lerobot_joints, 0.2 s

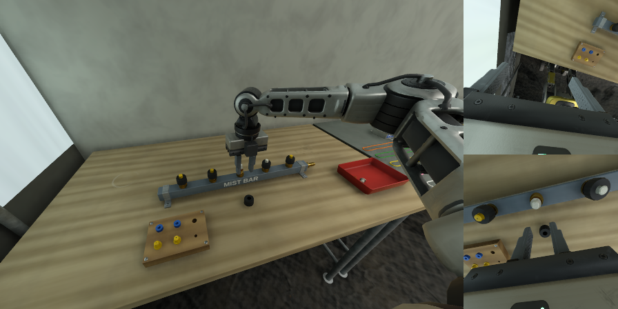R joints 104 44 -104 97 -80 85 -125, 466 -200 103, 0 0 -100, -6 -100 0, 32. L joints -17 137 43 87 135 -105 28, 380 299 373, 0 0 -100, 0 -100 0, 110. Torso joints 378. Base. Head -20 34. Camera 123 -30 419, 77 -28 -57, -34 -94 0
{"right_j1.pos": 104.3, "right_j2.pos": 43.7, "right_j3.pos": -103.8, "right_j4.pos": 97.1, "right_j5.pos": -80.0, "right_j6.pos": 84.9, "right_j7.pos": -124.7, "right_grip.pos": 29, "left_j1.pos": -17.3, "left_j2.pos": 136.7, "left_j3.pos": 42.7, "left_j4.pos": 86.9, "left_j5.pos": 134.9, "left_j6.pos": -105.2, "left_j7.pos": 28.3, "left_grip.pos": 100, "t1.pos": 377.7, "forward.pos": 0.0, "left.pos": 0.0, "turn_left.pos": 0.0, "pan.pos": -20.1, "tilt.pos": 34.5}

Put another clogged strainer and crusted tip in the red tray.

{"right_j1.pos": 105.6, "right_j2.pos": 39.5, "right_j3.pos": -104.9, "right_j4.pos": 87.6, "right_j5.pos": -77.8, "right_j6.pos": 85.6, "right_j7.pos": -128.0, "right_grip.pos": 29, "left_j1.pos": -17.2, "left_j2.pos": 137.0, "left_j3.pos": 42.8, "left_j4.pos": 86.4, "left_j5.pos": 135.1, "left_j6.pos": -105.5, "left_j7.pos": 28.1, "left_grip.pos": 100, "t1.pos": 375.1, "forward.pos": 0.0, "left.pos": 0.0, "turn_left.pos": 0.0, "pan.pos": -20.1, "tilt.pos": 34.5}
